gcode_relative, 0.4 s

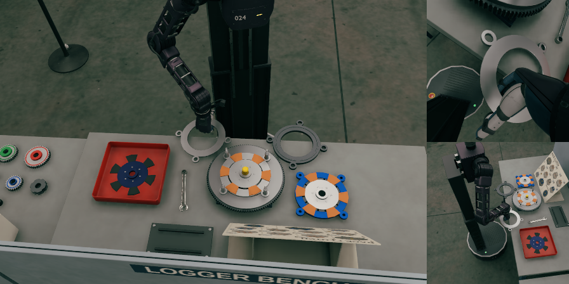R 169 -171 857, -55 25 -80, 75 -28 -60, 40, tips 13 -21 99, 16 31 95, 4 34 93, -9 35 95, -17 32 46. Base. Camera 1195 -214 2170, -58 2 -81, 14 99 -7

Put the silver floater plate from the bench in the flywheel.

G91 G1 X0.4 Y-0.3 Z-3.2 A0.0 B0.0 C0.0 S49.7
M100 (index) 3.8 15.8 9.1
M100 (middle) 0.7 12.5 12.1
M100 (ring) -0.8 2.7 1.7
